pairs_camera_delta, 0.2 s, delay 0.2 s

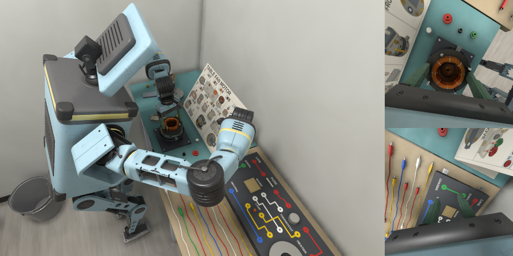R 172 104 959, -3 67 74, 48 -64 60, 42. L -104 -29 1127, 10 78 62, -80 43 -42, 90. Base. Camera 1794, 3 -66 -75

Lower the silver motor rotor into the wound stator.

R: position x=+0 y=+0 z=+0 | L: position x=+0 y=-22 z=-21 rotation rx=+0.3 ry=-0.7 rz=-1.4 | base forward=+0 left=+0 turn_left=+0.0
